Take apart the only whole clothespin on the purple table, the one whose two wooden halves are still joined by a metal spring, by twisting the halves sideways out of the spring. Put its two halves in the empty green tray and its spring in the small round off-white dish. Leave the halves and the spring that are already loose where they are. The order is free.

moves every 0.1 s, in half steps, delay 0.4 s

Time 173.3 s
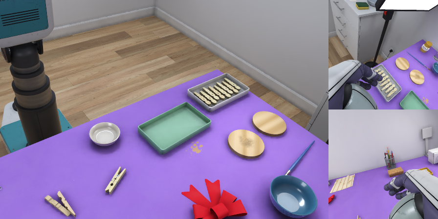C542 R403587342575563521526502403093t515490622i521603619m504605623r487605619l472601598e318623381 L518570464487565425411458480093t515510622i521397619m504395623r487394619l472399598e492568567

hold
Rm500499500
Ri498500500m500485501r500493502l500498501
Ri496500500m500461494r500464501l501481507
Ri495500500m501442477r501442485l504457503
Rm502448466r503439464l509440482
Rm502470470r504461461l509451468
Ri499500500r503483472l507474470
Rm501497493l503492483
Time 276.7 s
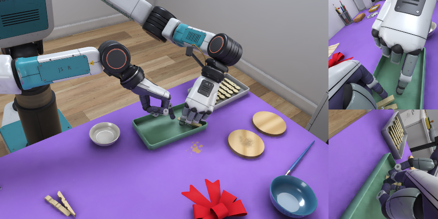C542 R508646396514589456589508545000t533578594i529610615m505529574r492526569l481528564e404604380 L529648405477597509531498595006t515470621i516435622m507464587r492469577l482468568e508618490

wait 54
R503496514501514506500 L504498498502498504500
R505492529503528512500 L508498497501498508500
R509490535505532516500 L512498497501496508500
R509492533507532517500 L510498497503496508500
R512494521509532515500e545464534 L510498497503496508500
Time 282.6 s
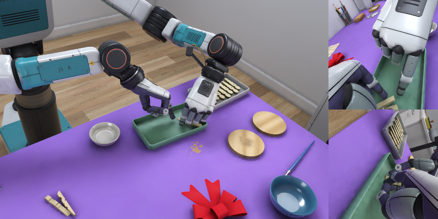C542 R508646396514589456589508545000t533578594i529610615m505529574r492526569l481528564e404604380 L529648405477597509531498595006t515470621i516435622m507464587r492469578l482468570e508618489

R515496509511532513500e538448528 L512502497503498508500
R516496501513532513500e537456532 L508500499502498504500
R516498501513530511500e535476535
R510500503507518507500
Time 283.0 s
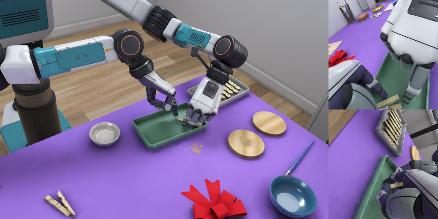C542 R509645403494591459595517525000t533578594i529611615m505529574r492526569l481528564e413601387 L531648404471595510528498596006t515470621i516435622m507464587r492469578l482468570e507616486

R502504502 L498500500
R498508500
R500508500
R502508498502500500500i501499501
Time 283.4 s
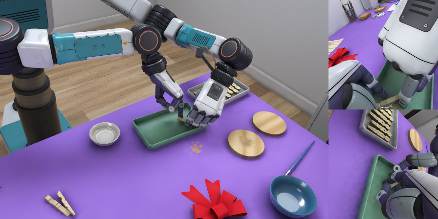C542 R512645404476593471597526503000t533578594i529611615m505529574r492526569l481528564e421593394 L533648404467594511527498596006t515470621i516435622m507464587r492469578l482468570e507614483

R505508494502500500500
R505506494502500500500
R505508494
R502508496500500502500i501501499
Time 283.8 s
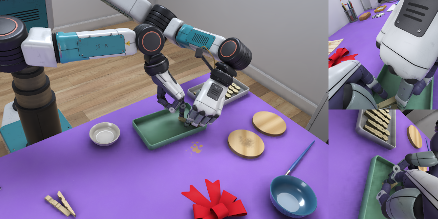C542 R513645405475593472597526501000t533578594i528611615m505529574r492526569l481528564e422593395 L532648404468594511527498596006t515470621i516435622m507464587r492469578l482468570e507614483

hold
hold
Ri499500500
hold
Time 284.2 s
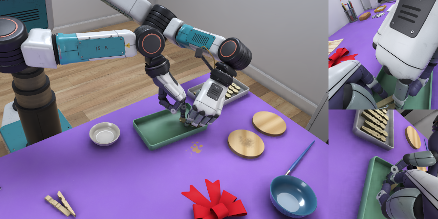C542 R514646404477594474597524502000t533578594i529609616m505529574r492526569l481528564e422593396 L532648404468594511527498596006t515470621i516435622m507464587r492469578l482468570e507614483

hold
hold
hold
Ri499499501
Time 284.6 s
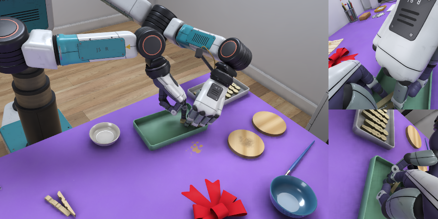C542 R514646404477594474597525502000t533578594i530611615m505529574r492526569l481528564e422594396 L532648404468594511527498596006t515470621i516435622m507464587r492469578l482468570e507614483

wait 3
Ri499500500
hold
Ri500501500
hold
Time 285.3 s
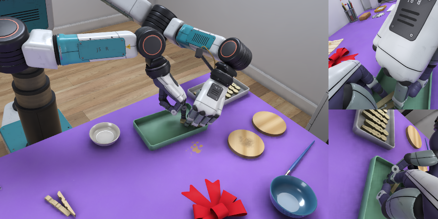C542 R514646404476594474597525502000t533578594i529611616m505529574r492526569l481528564e422594396 L532648404468594511527498596006t515470621i516434622m507464587r492469578l482468570e507614483

hold
Ri500499500
Ri500498500
Ri500499499
Ri500500499
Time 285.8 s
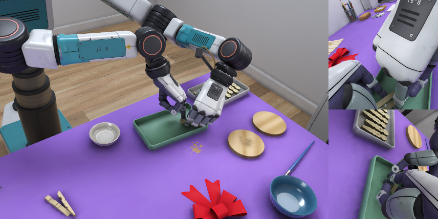C542 R514646404476594474597525502000t533578594i529611616m505529574r492526569l481528564e422594396 L532648404468594511527498596006t515470621i516434622m507464587r492469578l482468570e507614483

Ri500498500
Ri500499500
Ri500501500
hold
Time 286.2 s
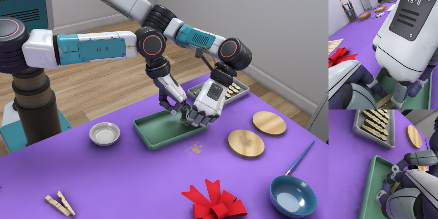C542 R514646404476594474597525502000t533578594i529611615m505529574r492526569l481528564e422594396 L532648404468594511527498596006t515470621i516434622m507464587r492469578l482468570e507614483

hold
Ri500498501
Ri500497501
Ri500497502
Ri500496502
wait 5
